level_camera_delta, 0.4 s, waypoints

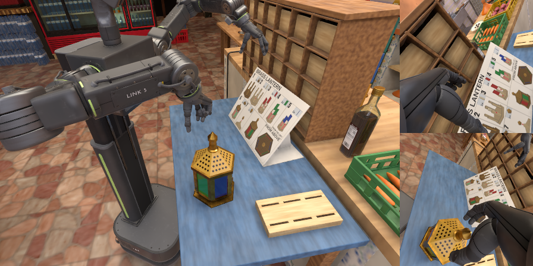R -36 361 530, -6 99 -13, 44 14 89, 60, tips 12 3 104, 20 75 105, 5 76 105, -9 33 55, -18 33 50. L 205 297 948, 0 100 0, -92 0 40, 81, tips 13 10 103, 18 -89 104, 3 -90 105, -11 -90 102, -24 -88 86. Base. Camera 683, -4 60 80, 100 6 0

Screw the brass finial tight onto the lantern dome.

R420481470515499493501t500500500i500500500m500500500r500500500l500500500 L499499499500500500500 B500500500
